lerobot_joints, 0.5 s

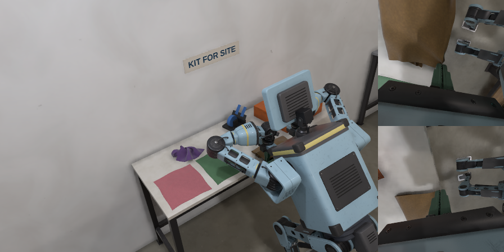R joints 150 37 -87 139 -66 88 11, 321 -122 30, -1 -1 -100, -100 -3 1, 1. L joints 146 32 -82 139 -67 91 17, 315 106 30, 1 1 -100, -100 1 -1, 1. Torso joints 216. Base. Camera -668 1016 1213, 75 -34 -56, -49 -86 -13
{"right_j1.pos": 150.2, "right_j2.pos": 36.8, "right_j3.pos": -86.7, "right_j4.pos": 139.2, "right_j5.pos": -65.6, "right_j6.pos": 87.6, "right_j7.pos": 10.9, "right_grip.pos": 1, "left_j1.pos": 146.1, "left_j2.pos": 32.2, "left_j3.pos": -82.1, "left_j4.pos": 138.9, "left_j5.pos": -67.4, "left_j6.pos": 90.8, "left_j7.pos": 17.3, "left_grip.pos": 1, "t1.pos": 216.1, "forward.pos": 0.0, "left.pos": 0.0, "turn_left.pos": 0.0}

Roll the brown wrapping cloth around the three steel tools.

{"right_j1.pos": 149.7, "right_j2.pos": 36.7, "right_j3.pos": -87.2, "right_j4.pos": 139.8, "right_j5.pos": -66.6, "right_j6.pos": 87.2, "right_j7.pos": 11.4, "right_grip.pos": 15, "left_j1.pos": 146.6, "left_j2.pos": 32.2, "left_j3.pos": -83.4, "left_j4.pos": 139.5, "left_j5.pos": -68.1, "left_j6.pos": 89.6, "left_j7.pos": 17.5, "left_grip.pos": 17, "t1.pos": 215.8, "forward.pos": 0.0, "left.pos": 0.0, "turn_left.pos": 0.0}
